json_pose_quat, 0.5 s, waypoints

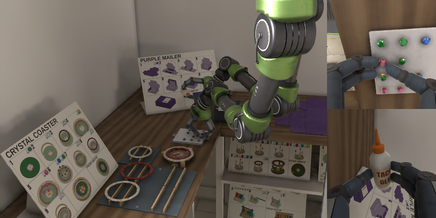R 579 -382 932, 90 38 -21, 18 12 98, 26, tips 0 -22 145, 12 21 146, -12 22 146. L 449 -205 794, 0 0 -100, 100 -6 0, 12, tips 0 15 130, 12 -14 131, -12 -14 130. Base. Camera -30 1235 1546, 38 -84 -38, -92 -39 -5
{"right": {"position": [0.579, -0.382, 0.932], "rotation": [0.360, 0.416, 0.657, 0.515], "gripper": 0.026, "thumb": [0.000, -0.022, 0.145], "index": [0.012, 0.021, 0.146], "middle": [-0.012, 0.022, 0.146]}, "left": {"position": [0.449, -0.205, 0.794], "rotation": [0.001, -0.728, -0.686, 0.001], "gripper": 0.012, "thumb": [0.000, 0.015, 0.130], "index": [0.012, -0.014, 0.131], "middle": [-0.012, -0.014, 0.130]}, "base": [0.000, 0.000, 0.000]}

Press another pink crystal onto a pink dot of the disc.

{"right": {"gripper": 0.011, "thumb": [0.000, -0.014, 0.143], "index": [0.012, 0.015, 0.144], "middle": [-0.012, 0.015, 0.145]}, "left": {"gripper": 0.000, "thumb": [0.000, 0.006, 0.129], "index": [0.012, -0.010, 0.130], "middle": [-0.012, -0.005, 0.130]}}
